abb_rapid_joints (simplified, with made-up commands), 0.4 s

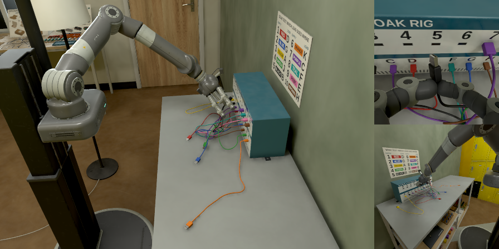R joints -72 64 -54 99 62 11 81, 721 273 155, 69 -12 -72, -11 -99 6, 0, tips 0 -11 159, 30 114 165, 0 9 162, -30 112 166. Torso joints 890. Base. Camera 510 -1015 893, 0 83 -55, 100 -4 -5
MoveAbsJ [-71.7,64.2,-53.8,99.0,62.2,11.0,81.4], v10, fine, tool0;
g_MoveTo 0.0;
Set_thumb [0.0,-11.1,159.1];
Set_index [30.3,114.3,165.1];
Set_middle [0.0,8.9,162.0];
Set_ring [-30.3,112.4,166.5];
Set_torso [890.0];
Set_base [0.0,0.0,0.0];

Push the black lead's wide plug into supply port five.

MoveAbsJ [-75.8,70.6,-57.6,98.8,63.3,8.4,85.8], v80, fine, tool0;
Set_thumb [0.0,-7.1,157.1];
Set_index [30.3,108.2,168.7];
Set_middle [0.0,2.9,159.0];
Set_ring [-30.3,109.1,169.2];
Set_base [0.2,0.0,0.0];
